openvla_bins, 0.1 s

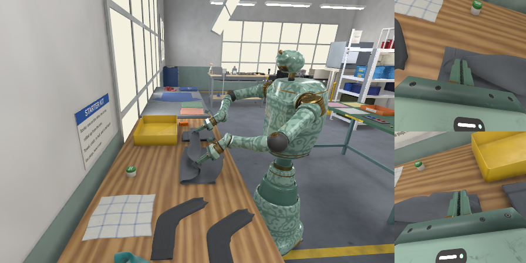R -5 -6 1539, -86 49 11, -8 -35 93, 4. L 11 174 1226, -80 58 17, -7 -36 93, 4. Base. Camera 1518, 2 -93 -36

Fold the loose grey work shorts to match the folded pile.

133 131 130 128 128 129 2 130 130 129 128 128 128 4 128 128 128
